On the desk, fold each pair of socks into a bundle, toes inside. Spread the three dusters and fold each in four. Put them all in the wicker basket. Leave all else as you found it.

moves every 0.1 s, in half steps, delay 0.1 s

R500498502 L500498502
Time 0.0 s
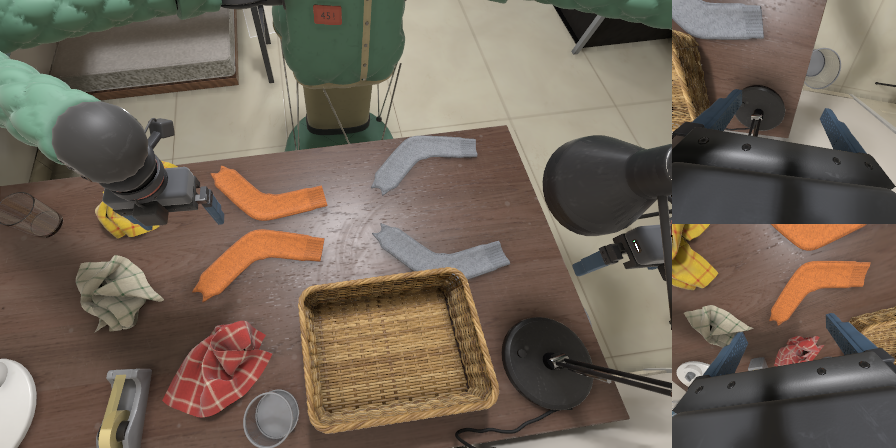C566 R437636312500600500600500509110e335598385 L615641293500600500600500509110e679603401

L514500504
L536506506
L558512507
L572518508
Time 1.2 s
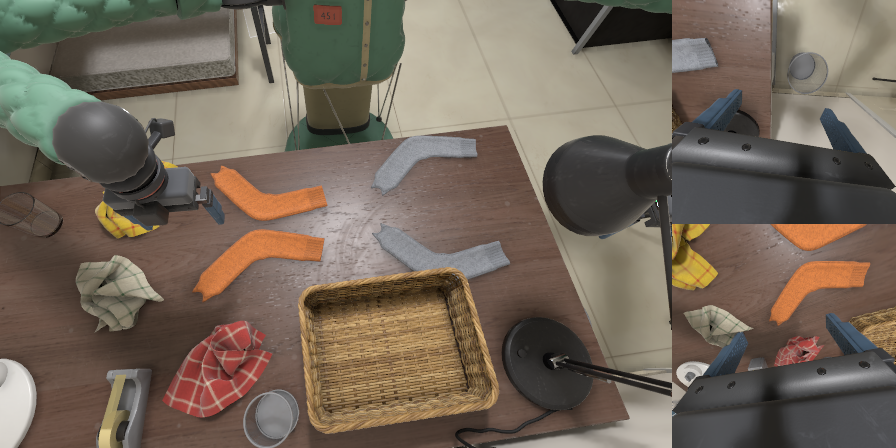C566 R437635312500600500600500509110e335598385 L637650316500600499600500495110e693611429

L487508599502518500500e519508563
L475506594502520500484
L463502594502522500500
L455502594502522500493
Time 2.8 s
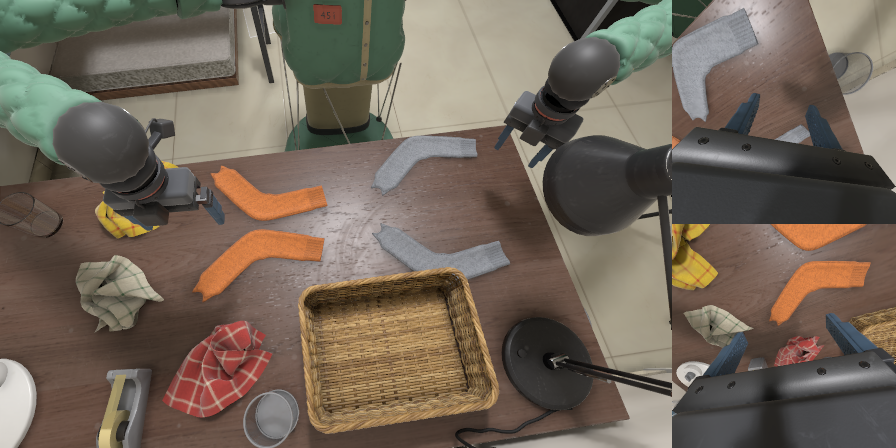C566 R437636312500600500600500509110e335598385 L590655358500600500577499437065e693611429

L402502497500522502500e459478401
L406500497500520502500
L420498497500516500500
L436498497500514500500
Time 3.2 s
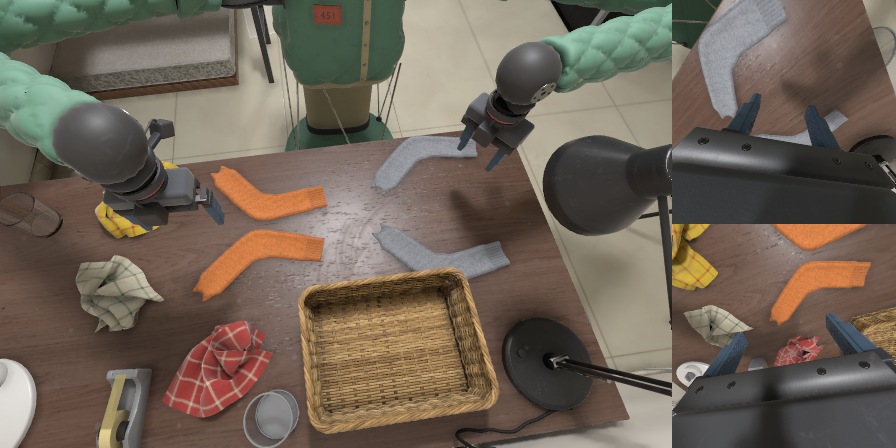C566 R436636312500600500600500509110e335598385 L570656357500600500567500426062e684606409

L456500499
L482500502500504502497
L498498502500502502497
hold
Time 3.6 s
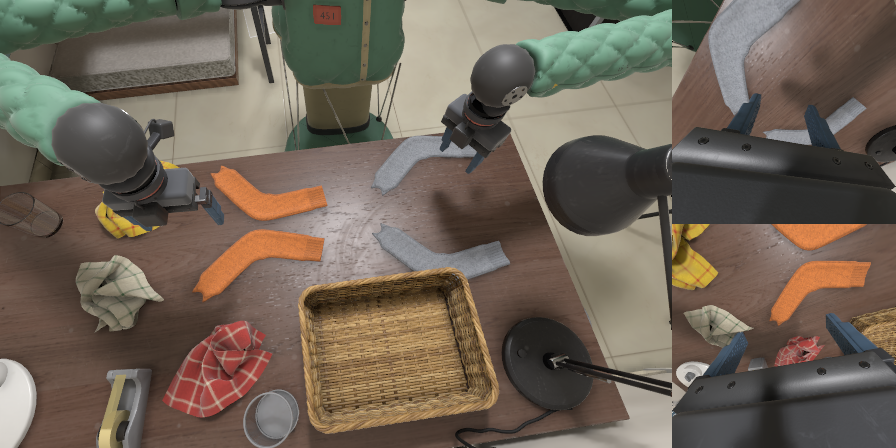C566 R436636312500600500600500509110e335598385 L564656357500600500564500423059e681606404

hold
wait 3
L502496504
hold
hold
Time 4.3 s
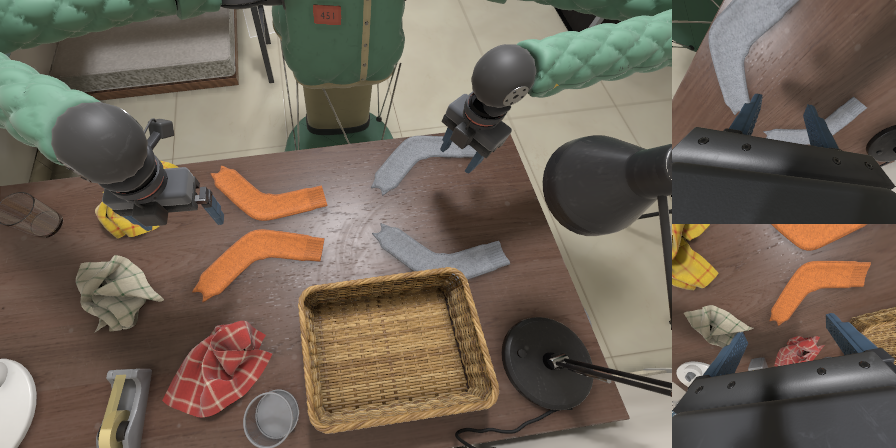C566 R436636312500600500600500509110e335598385 L564656357500600500564500423059e681606404

hold
B497496500
B489486500
B479474501
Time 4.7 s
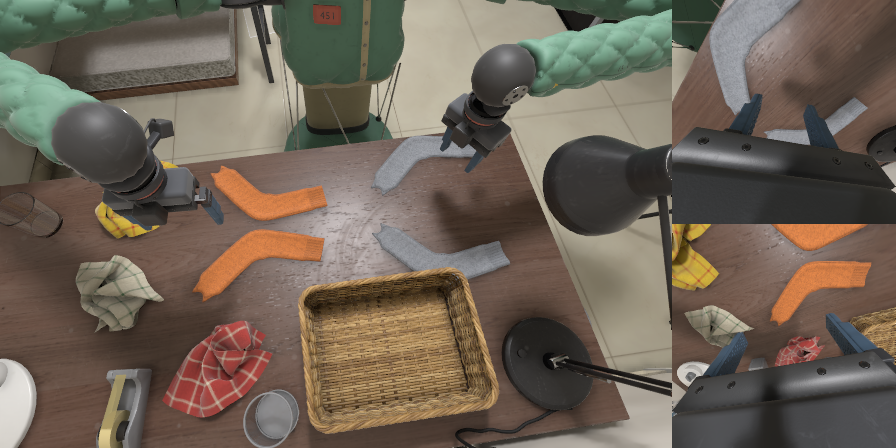C566 R435636313499600500600501509110e332598387 L563657358499600500564501423059e679606405

B471464501
B468459500
B467459500
B472465501
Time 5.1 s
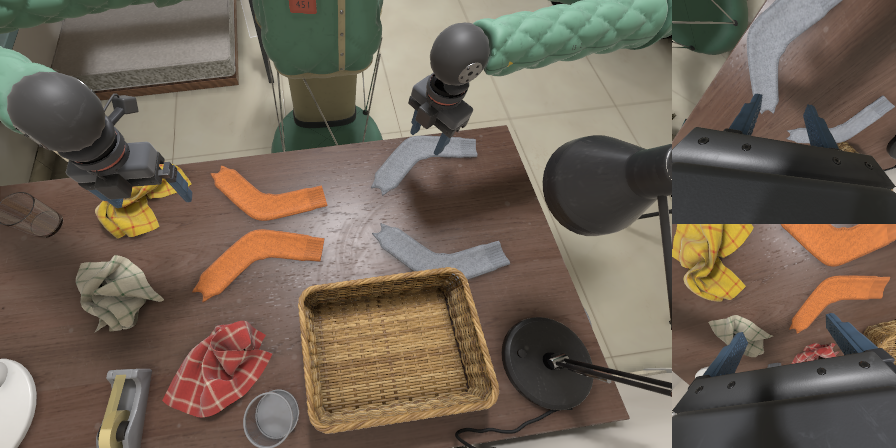C566 R416635325500600500600500509110e315598398 L544655370500600500564500423059e662606417

B480475500
B491487499
L506500499
hold
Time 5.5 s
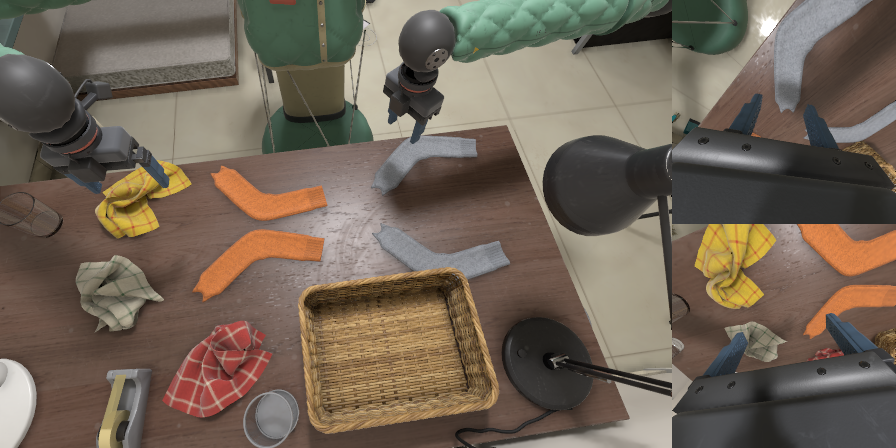C566 R410636329500600500600500509110e309597401 L538656374500600500564500423059e655606422

hold
hold
hold
hold
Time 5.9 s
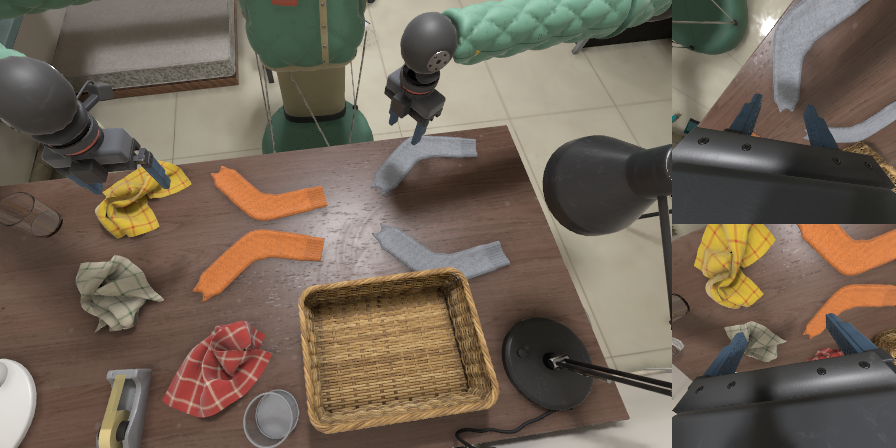C566 R410636329500600500600500509110e308598403 L537656374500600500564500423059e654606421

hold
hold
R502496502 L502498502
hold
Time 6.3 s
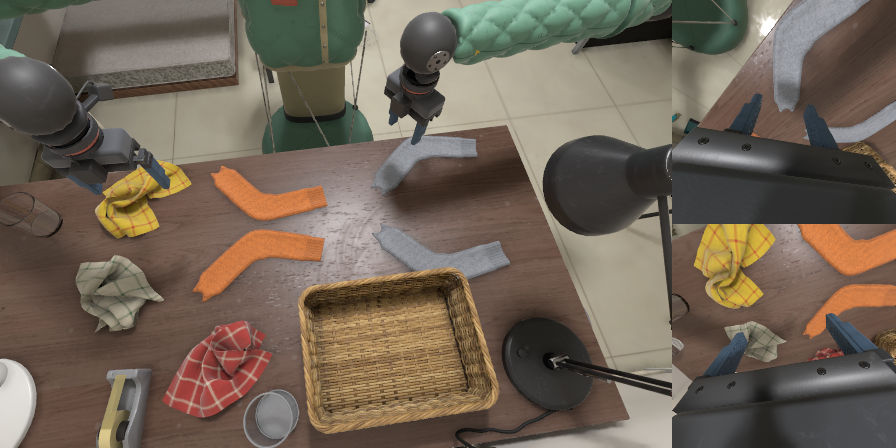C566 R410636329500600500600500509110e308598402 L538656374500600500564500423059e654606422

R502498498500504500500 L496498498
R507504491500510500500 L489498487500502500500
R512510481500518500500 L479498475500506500500
R515514476500524500500 L472500467500508500500
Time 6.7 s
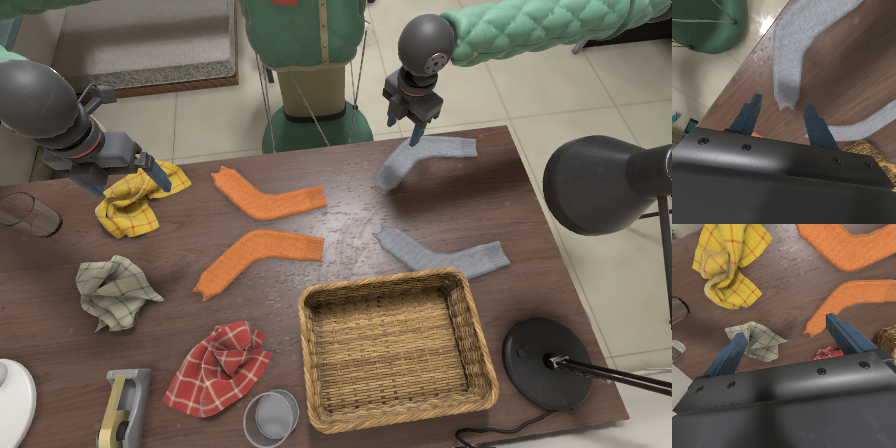C566 R411637327500600500600500502110e310598400 L535656371500600500563500422059e652606418

R518516470500528500500 L466502460500508500500
R522518468498532500500 L461502455500508500500
R524520468498534500500 L459502453498508500500
R522522468500534500500e530498465 L459504453498510500500e456498445
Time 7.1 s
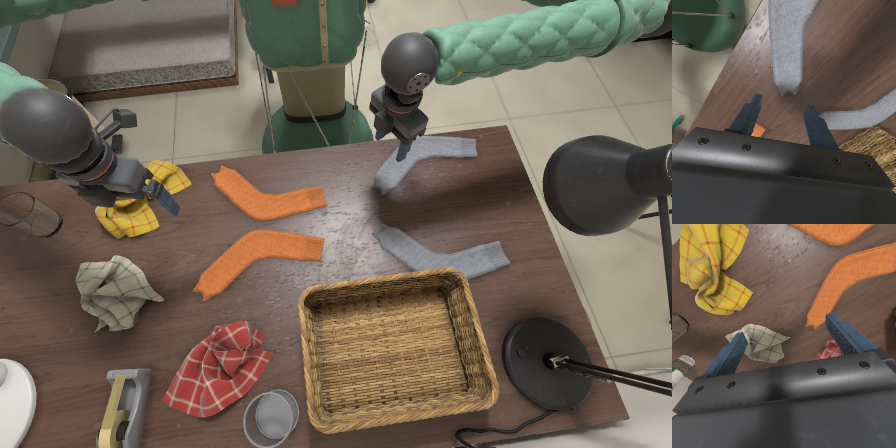C566 R415642320500600500598500479110e314598395 L527657362500600500558500418059e645606407

R520524468500534500500 L459504453500510500500
R522524468498536500500 L457504451500510500500
R521526470498534500500 L457506451498508500500
R521526472500534500500 L457508449498508500500
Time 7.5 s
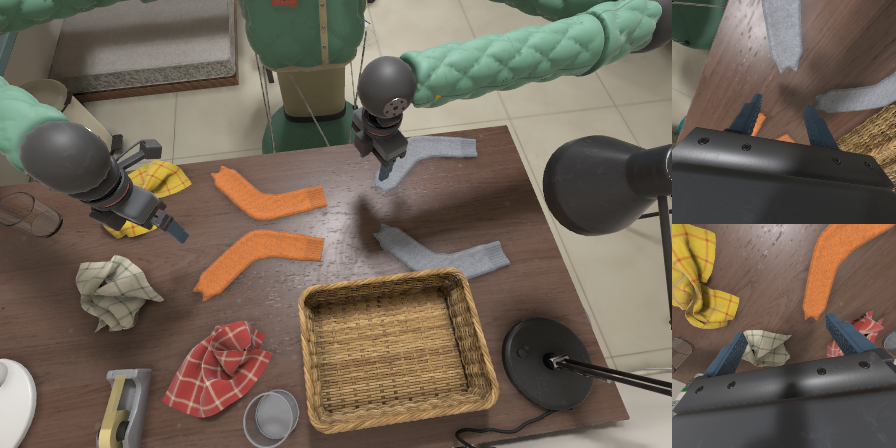C566 R419648313500600500589500455110e319598389 L518659351500600500552500415059e635605396

R521526472500534500487 L457508449498510500496
R521526474498532500500 L457508451500510502500
R521528476498532500472e530504469 L457510451500510502491e453508456
R519528476500532500500 L457512451498508500500e449506456
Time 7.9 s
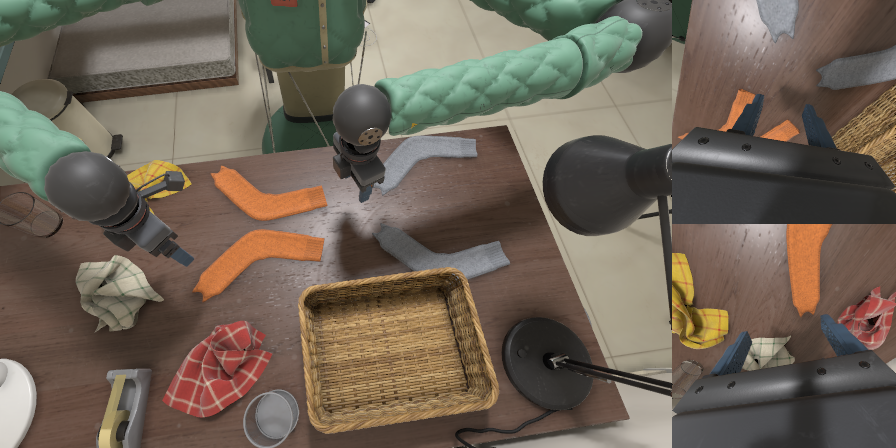C566 R424654306500600500576500434082e323599384 L509661339500600501546501411050e625606387

R519530476500532500485 L455516449498508500495e447510456
R519534476498532500500 L455520449500508500500
R521534478498532502485 L456520447500510500494
R519536478500532500500 L455522449498510502500
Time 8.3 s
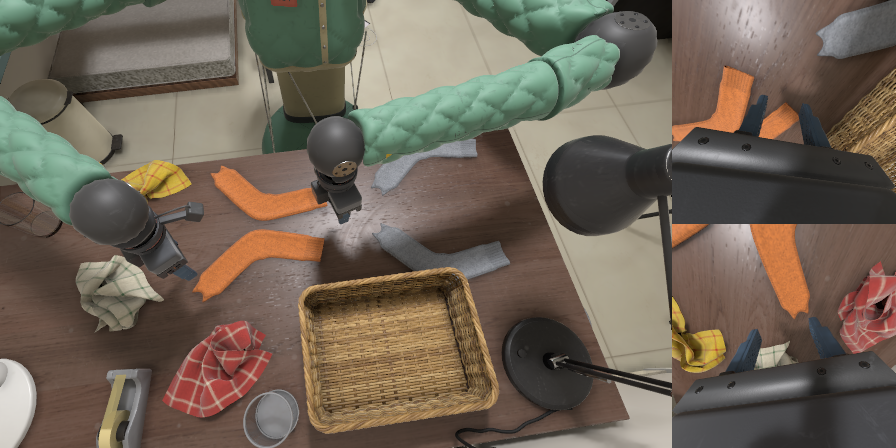C566 R427662301500600500558500418052e328601380 L499666328501600501540500408039e614608378

R520536480500532500488 L455522449498508502496
R516532482500530500500 L459520453498508500500
R514528485498526500492 L462518460498508500497
R513524489498520500500 L470516466
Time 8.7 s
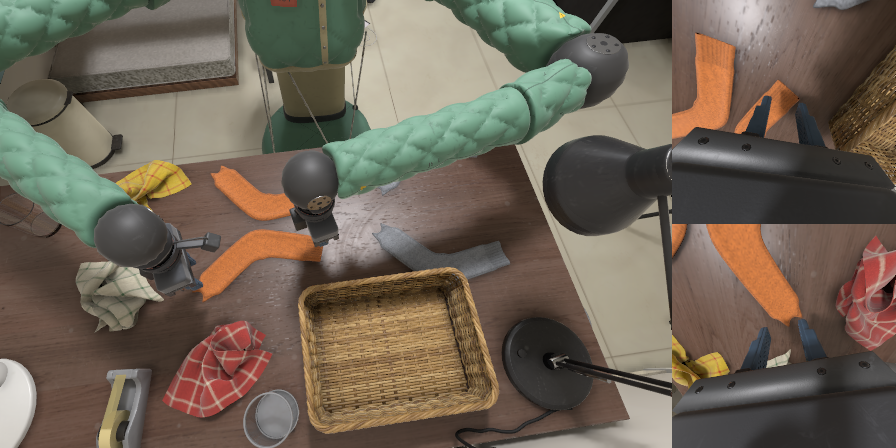C566 R431670296500600500538500408032e332604375 L490671317501600500534500406032e603611371

R509514493500514500500 L482510478500504502500e468508482
L493502491e481504490
R502498502 Le491504495
hold
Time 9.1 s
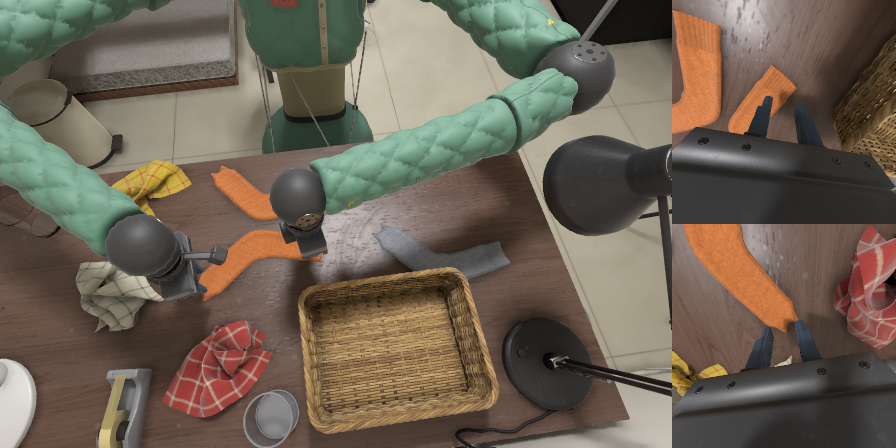C566 R432672295500600500532500405032e333604374 L487672314500600500532500405032e600611370

R502496502 L502496502
hold
hold
R502494502
R504492504
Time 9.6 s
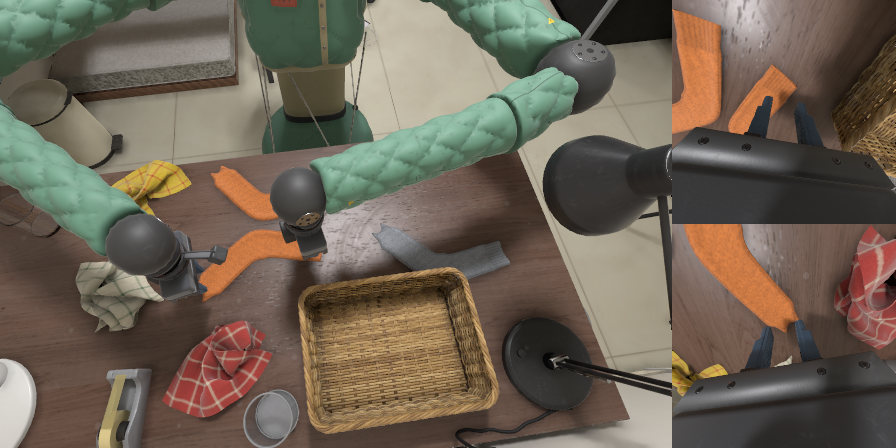C566 R432672295500600500532500405032e333604374 L487672314500600500532500405032e601611370

hold
R502496502
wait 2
R502502502 L500502502
R502510502 L500510504
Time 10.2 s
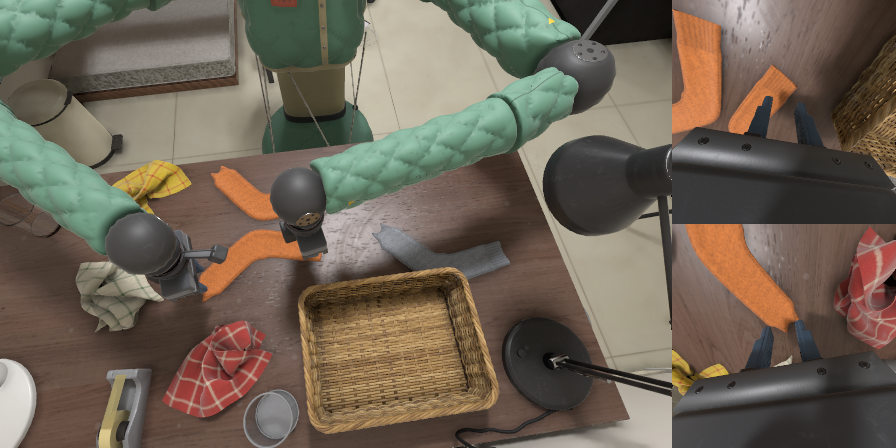C566 R432672295500600500532500405032e333604374 L487672314500600500532500405032e600611370

R502516502e509508491 L498518504
R500520502 L498520504
R502524504 L497524506
R502528504 L497528506
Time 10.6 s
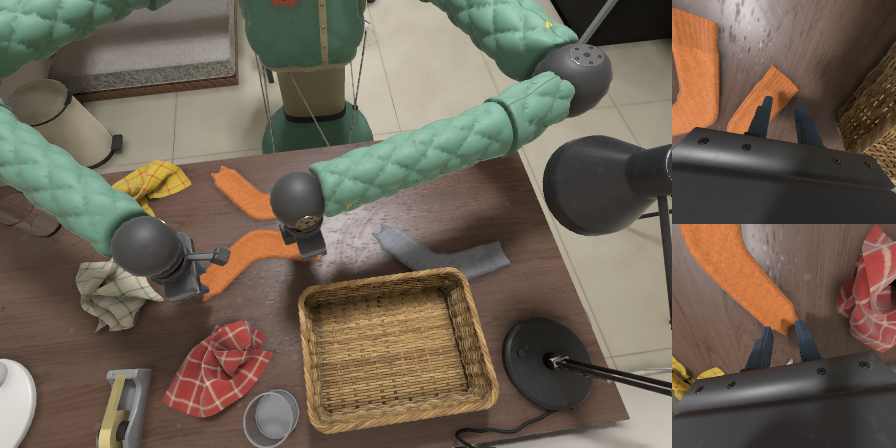C566 R432676296500600500532500405032e333606374 L486677315500600500532500405032e600614369

R502526502 L498528504
R502526502 L500528504
R502524502 L500524502
R502524502 L502524502
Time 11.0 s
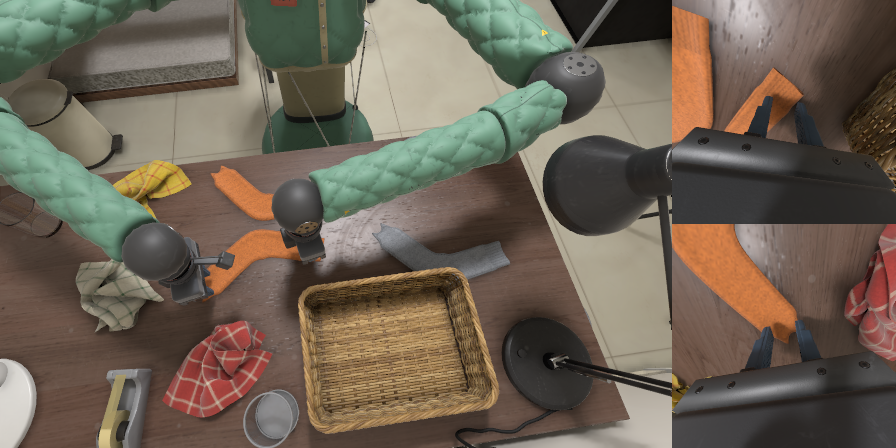C566 R432683296500600500532500405032e333609373 L486683315500600500532500405032e600618369

R500518502 L502520502
R500514502 L502514502
L500506502
R502500502
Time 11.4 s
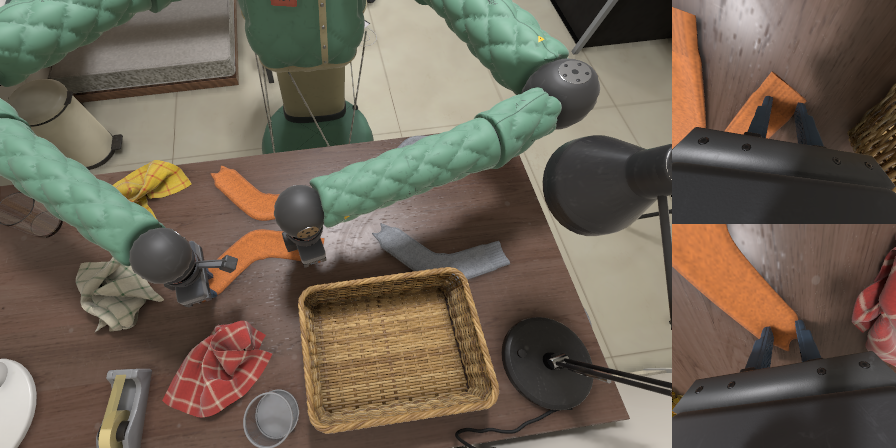C566 R432687296500600500532500405032e333610373 L486688315500600500532500405032e600620369

hold
hold
R502500502
R502502502 L502500502
R502504502 L502502502
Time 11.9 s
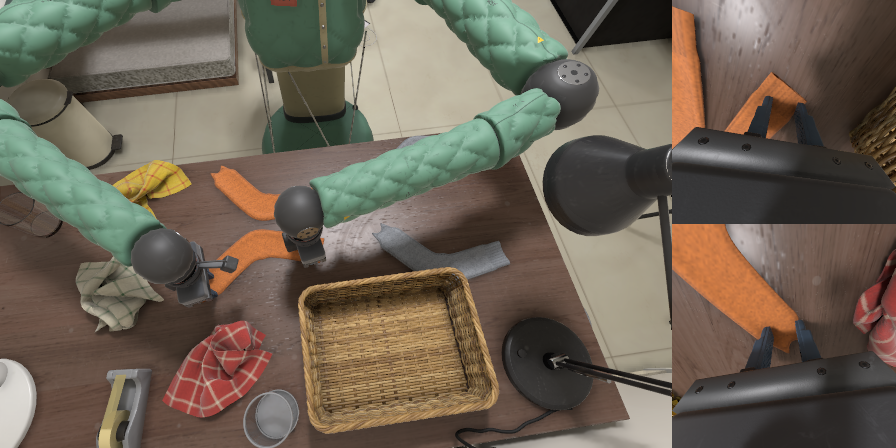C566 R432688296500600500532500405032e333611373 L486688315500600500532500405032e600620369

R502504500 L502502502
hold
hold
hold
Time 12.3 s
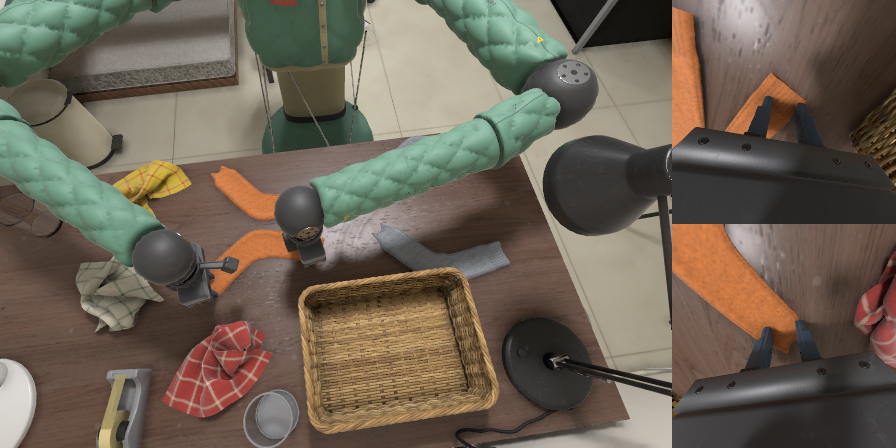C566 R432688296500600500532500405032e334611373 L486688315500600500532500405032e599620369

R502502502498500500494 L502500500500500500494
R502500502498500500490 L502500500500500500490
hold
L502498502500500500497
R502500502500500500497
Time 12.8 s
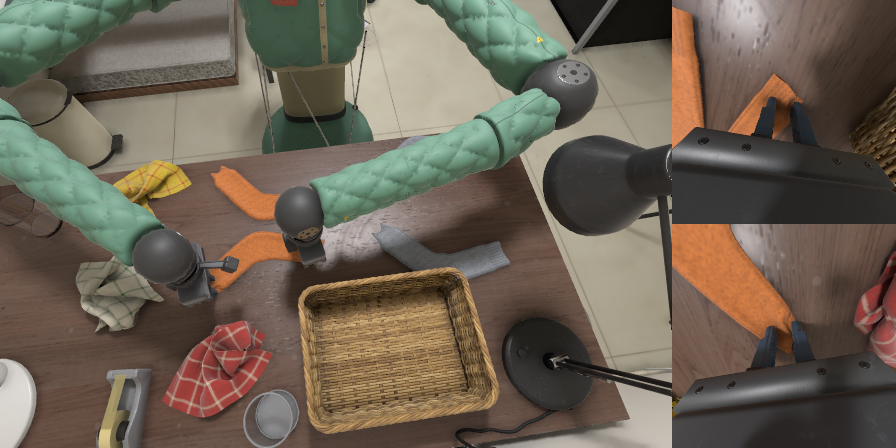C566 R432688296500600500532500405022e333611373 L486688315500600500532500405019e599620369

hold
hold
R500500502500500500496 L500500502500500500496
hold
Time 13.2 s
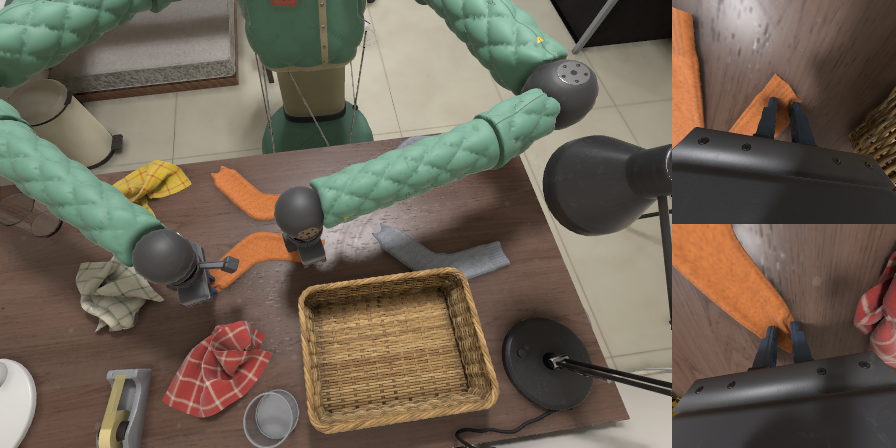C566 R432688296500600500532500405016e333611373 L486688315500600500532500405015e599620369

hold
R502500502500500500495 L502500502500500500495
hold
R502500502498500502497 L502500502500500500497
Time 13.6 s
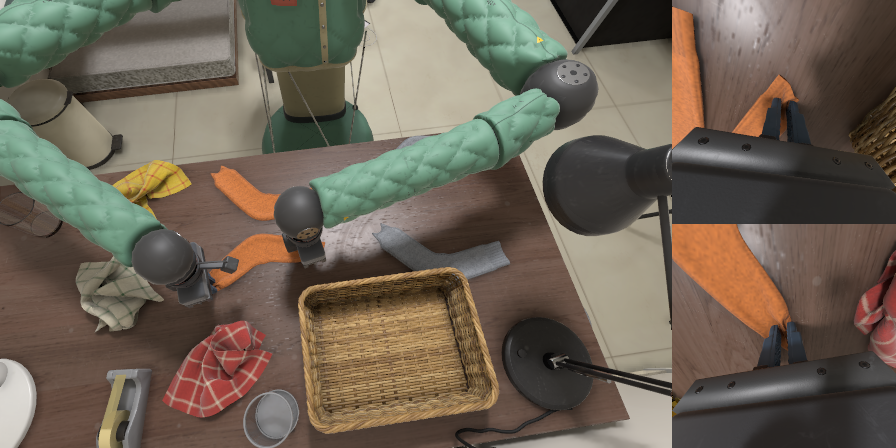C566 R432688296500600500532500405011e334611373 L486688315500600500532500405011e599620369

hold
R502500502500500500497
hold
L502500502498500500495
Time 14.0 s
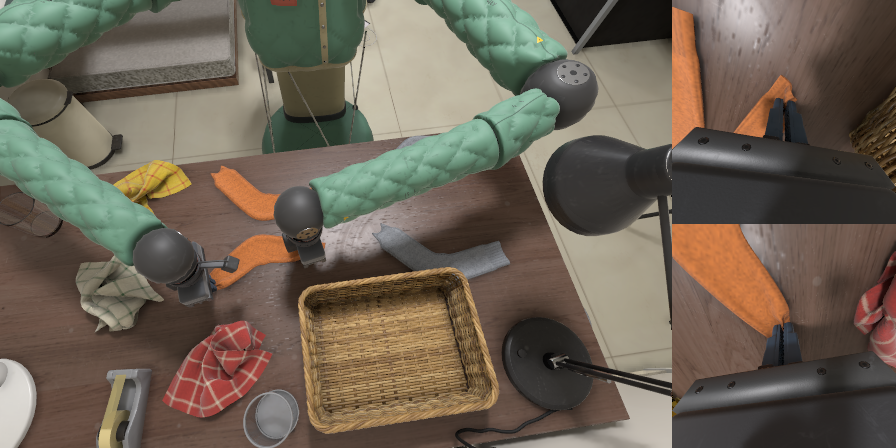C566 R432688296500600500532500405003e334611373 L486688315500600500532500405005e599620369

hold
hold
hold
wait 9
R501488506500502500500 L502488504
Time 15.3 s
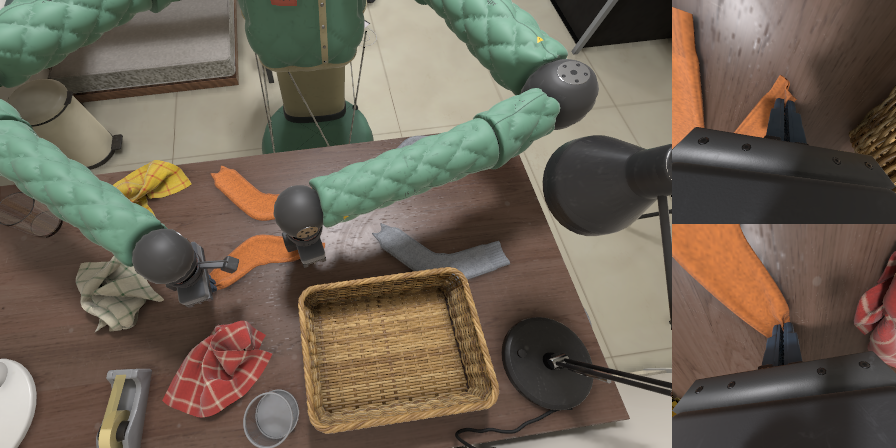C566 R432688296500600500532500405003e334611373 L486688315500600499532499405003e599620369

R501476512500504500500e504488498 L500474504500504500500
R498462518500506500500e500484502 L499460508500506500500
R497452524500508500500 L499454510500508500500
R497452530500508500500 L499452512500508500500
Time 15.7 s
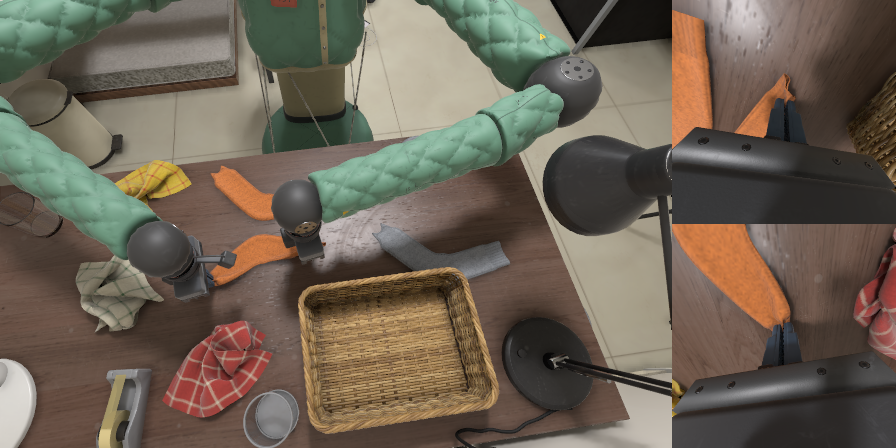C566 R431681299500600500528500404003e331607375 L485681316500600499528499404003e600616369

R498456534500510500500 L499456512502510500500e492482497
R499458540500512500500 L498458514500514500500
R497460546500516502500 L498460516500516500500
R494464550500516500500 L498466518500516500500
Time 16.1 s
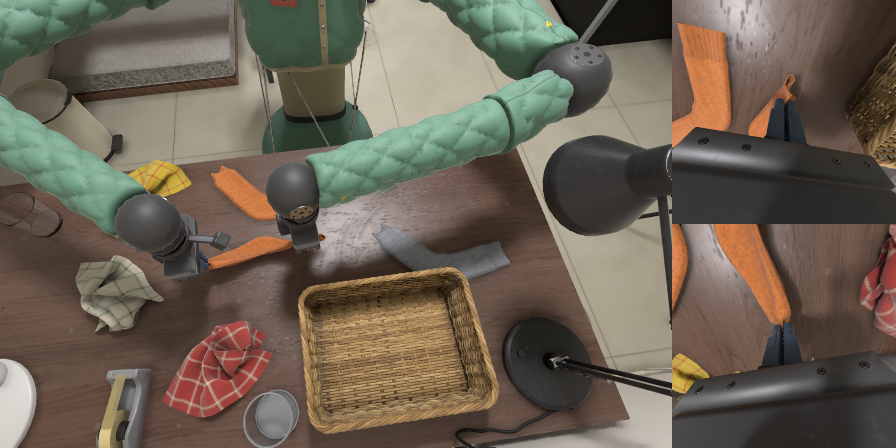C566 R430673307500600499519500402003e327604379 L485673319500600500519500402003e600612369

R496466552500516500500 L496466518500516500500
R494472554502516500500 L496472520500516500500
R496476556502516500500e484494516 L496476520500516500500
R496482556500516500500e484492518 L498484520500516500500
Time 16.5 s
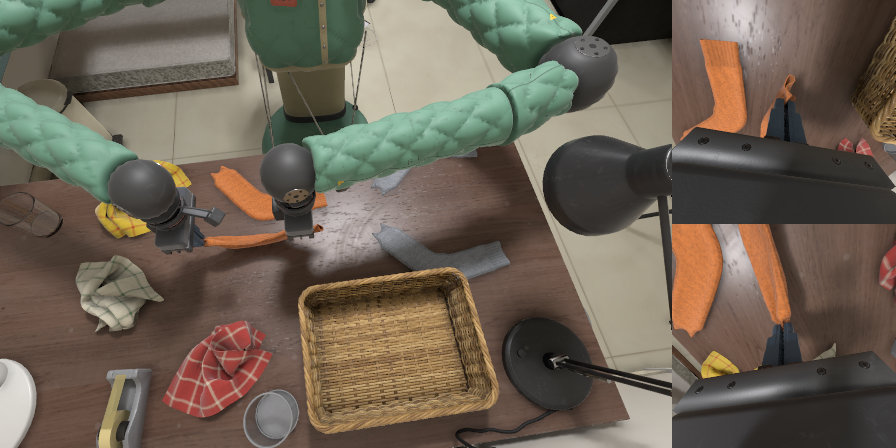C566 R429667318500600500508500400003e322602385 L483667322500600500508500400003e600609370

R496486556500518500500 L496488520500518500500
R495490558500520500500 L496490520502520500500
R493490558500520500500 L496490520502520500500
R493492558502520500500 L498492520500520500500
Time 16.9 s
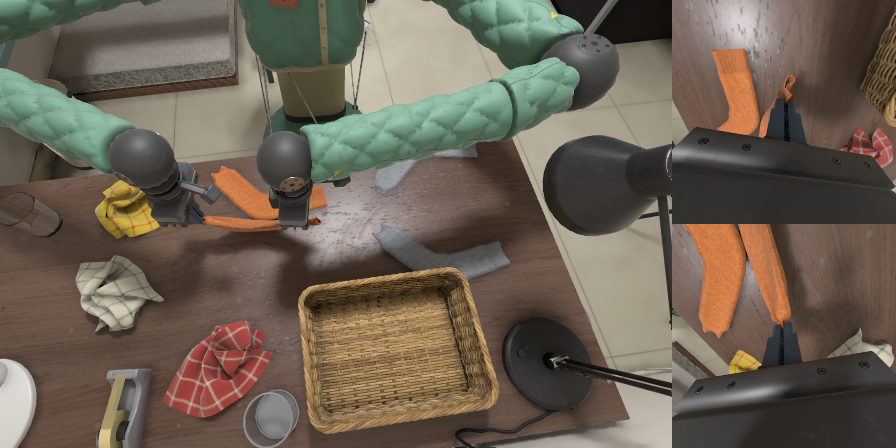C566 R428666330500600499494499400003e317601390 L482665326501600500494500400003e600609370

R493492558502520500500 L498494522500520502500
R496494556500520500500e486500517 L496494520500518502500e496502498
R496496552500518500500e486498517 L496496518500516500500
R497496546500514500500 L496496516500516500500
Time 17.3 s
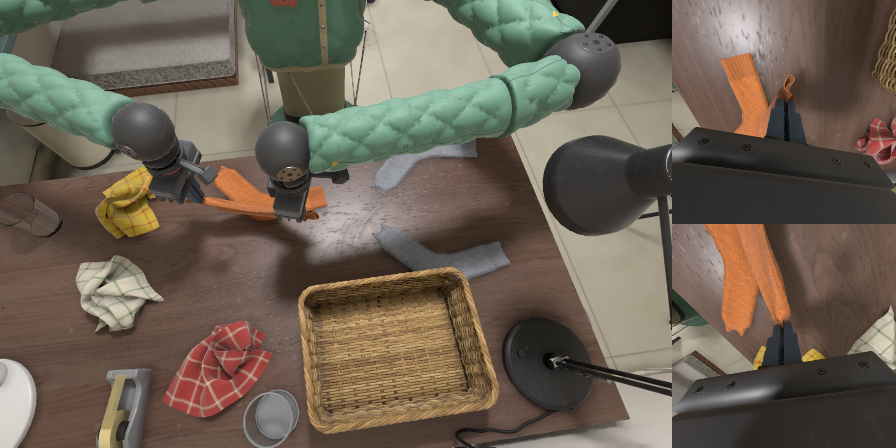C566 R426665341500600499480499402003e312601396 L481665330500600500480500402003e601608370

R498496534502510500500 L499498512500512500500
R500496518 L501496506
L502496504
hold
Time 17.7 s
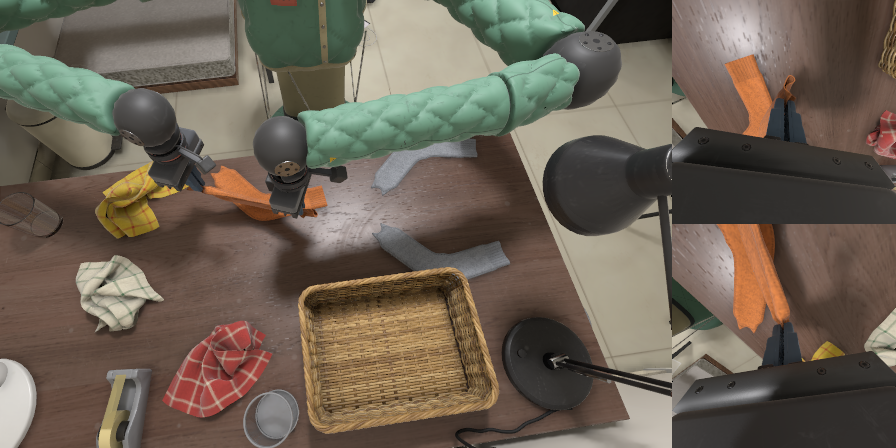C566 R426665346500600500475500403003e311601397 L481665331500600500475500403003e601608370

hold
hold
hold
hold
